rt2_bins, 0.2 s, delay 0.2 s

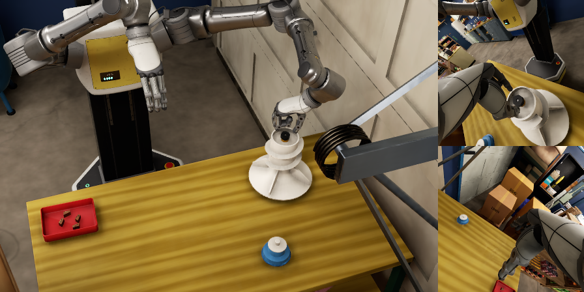R 614 11 528, 0 0 -100, 100 0 0, 104, tips 9 -10 133, 25 112 135, 7 113 135, -11 113 131. L 584 433 244, 0 0 -100, 48 88 0, 24, tips 14 -23 134, 17 -80 135, 7 -46 77, -11 -43 69. Base. Camera 1824 -238 1544, -67 24 -70, 33 95 1

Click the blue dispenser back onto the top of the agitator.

0 128 128 128 128 128 128 0 128 128 128 128 128 128 128 128 128 128 128 128 128 128 129 128 128 128 196 128 128 128 128 128 128 128 128 129 128 128 128 128 128 128
